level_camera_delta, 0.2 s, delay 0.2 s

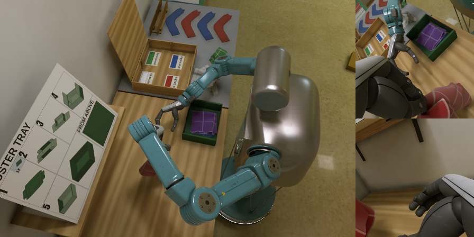R -57 1080 606, -15 47 -87, -98 1 17, 45, tips 15 17 124, 21 77 125, 4 77 126. L -85 919 429, -9 96 -27, -26 -28 -92, 0, tips 16 -42 123, 22 -48 125, 6 -43 123. Base. Camera 1256, 0 85 52, 100 0 0

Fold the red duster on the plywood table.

R500500500500500500501t500500500i500500500m500500500 L505496502491528504501t503474487i497519491m499505497
